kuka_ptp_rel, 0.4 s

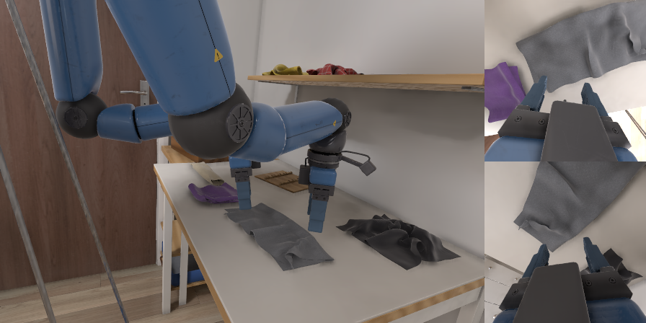R joints -23 23 72 0 -95 -120, 542 -18 72, 2 1 -100, 60 80 2, 69. L joints -14 -4 108 0 -92 -12, 440 126 72, 19 -4 -98, -43 -90 -5, 70. Torso joints 704. Base. Camera 134 -460 336, 43 87 -25, 90 -42 8

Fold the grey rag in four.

R: PTP_REL {A1 -1.76, A2 2.91, A3 -5.07, A4 -0.12, A5 1.96, A6 -9.86}
L: PTP_REL {A1 -3.54, A2 -0.97, A3 0.20, A4 -1.87, A5 2.13, A6 14.31}
